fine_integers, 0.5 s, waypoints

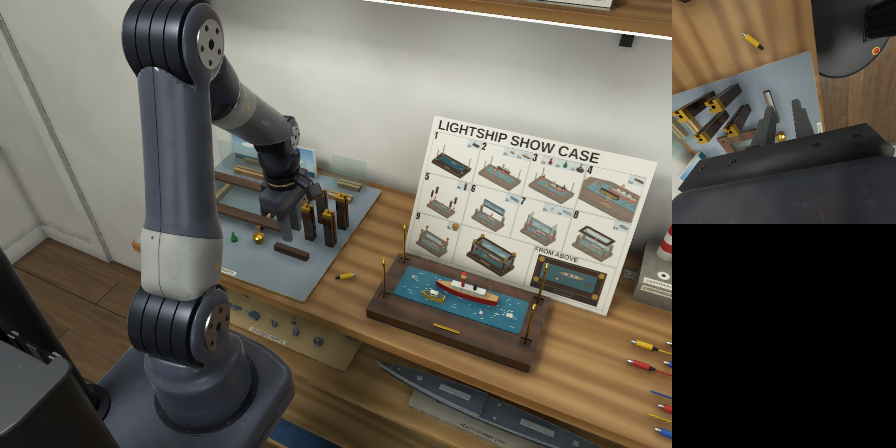R 417 57 130, 0 -1 -100, -100 -2 0, 25. Base. Camera -265 -458 877, 65 39 -66, 47 -88 -6
41722,5654,13044,22394,-21948,115,2491,0,0,0

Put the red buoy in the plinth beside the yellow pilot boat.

39462,25530,10234,22348,-22095,24,2791,1,-2,5
